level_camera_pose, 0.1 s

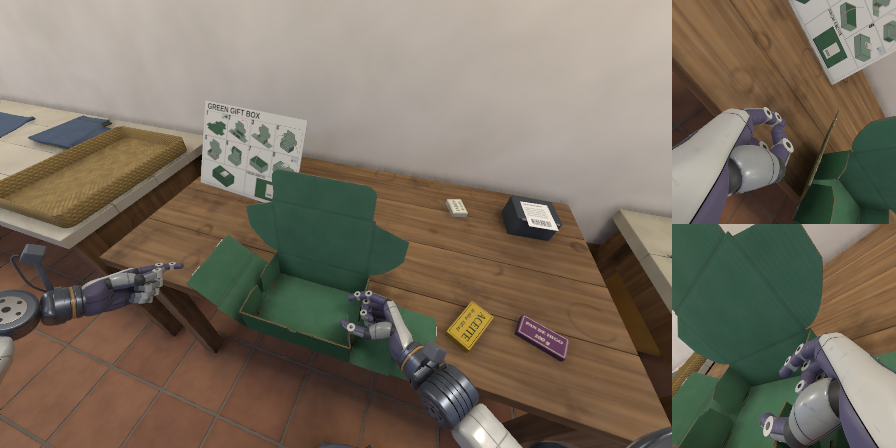R 31 522 264, -93 20 30, 31 2 95, 29, tips 18 17 124, 17 77 125, 6 44 74, -10 40 66, -22 39 60. L -362 484 311, 97 22 13, 23 -53 -82, 0, tips 32 -78 94, 28 -110 121, 6 -41 64, -10 -37 59, -22 -37 55. Base. Head -7 45. Camera 603, 0 70 71, 100 0 0
R508630316407520530531502595029t500500500i500500500m500500500r500500500l500500500 L409621328597522513523447418000t500500500i500500500m500500500r500500500l500500500 B500500500 E500500

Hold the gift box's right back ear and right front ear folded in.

R508634317407521530531505595038t490496500i494511499r500500499 L410621328597522513523447418000l501501500
